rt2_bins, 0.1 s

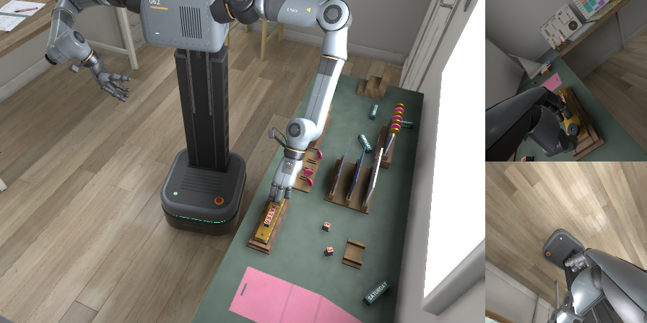R 249 -180 215, -9 91 -39, -20 -40 -89, 96, tips 17 -13 122, 29 106 123, 6 107 125, -18 107 121. L 501 418 76, 0 -1 -100, -98 18 0, 36, tips 17 -21 124, 26 -73 125, 6 -73 124, -13 -40 66. Base. Camera 1221 421 1009, -66 -11 -74, -19 98 2

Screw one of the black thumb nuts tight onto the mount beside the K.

0 128 128 128 128 128 128 0 128 128 128 128 128 128 128 128 128 128 128 128 128 128 128 128 127 155 161 128 128 128 128 128 128 128 128 128 128 128 128 128 128 128
